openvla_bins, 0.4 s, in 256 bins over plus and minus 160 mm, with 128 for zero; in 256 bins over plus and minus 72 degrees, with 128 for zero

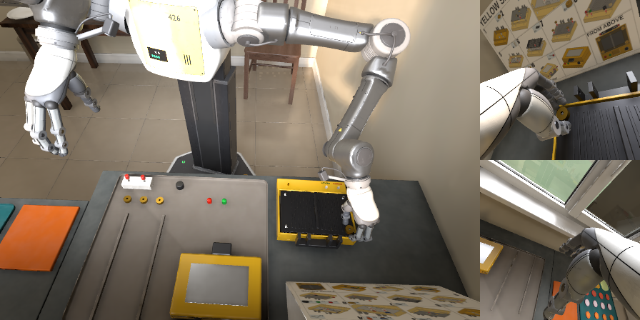R -318 -66 567, 0 64 77, -30 74 -61, 104, tips 9 -10 133, 25 112 135, 7 113 135, -11 113 131. L 320 199 833, 1 64 77, -35 -72 60, 30, tips 15 -27 134, 25 -73 135, 7 -74 135, -11 -43 69. Base. Camera 836, 0 -64 -77

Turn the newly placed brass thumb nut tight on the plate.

128 128 128 128 128 128 255 128 128 128 128 128 128 128 128 128 128 128 128 128 127 127 128 123 123 72 128 128 128 128 128 128 128 128 128 128 128 129 128 128 128
